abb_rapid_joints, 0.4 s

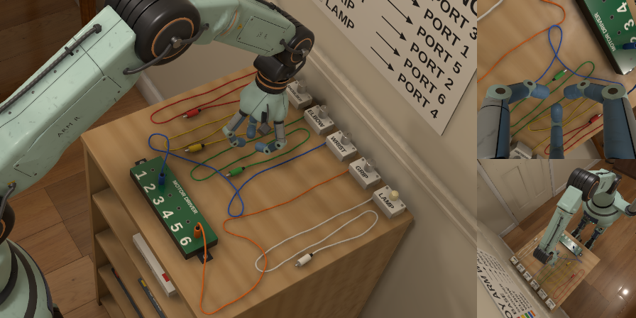R joints -7 43 79 -5 62 -104, 519 48 89, -21 -8 -97, -39 92 1, 24, tips 0 -20 132, 17 10 132, -17 10 132. Torso joints 264. Base. Camera -89 -635 1249, 39 46 -80, 84 -53 11
MoveAbsJ [-6.6,43.4,78.7,-4.8,62.3,-103.7], vmax, fine, tool0;
g_MoveTo 23.8;
Set_thumb [0.0,-19.7,132.4];
Set_index [16.8,10.2,132.4];
Set_middle [-17.5,10.3,132.3];
Set_torso [264.0];
Set_base [0.0,0.0,0.0];

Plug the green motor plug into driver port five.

MoveAbsJ [-5.7,60.1,55.0,-0.4,80.6,-117.1], vmax, fine, tool0;
g_MoveTo 23.9;
Set_index [16.6,9.9,132.4];
Set_middle [-17.2,10.2,132.3];
Set_base [0.1,0.0,0.0];
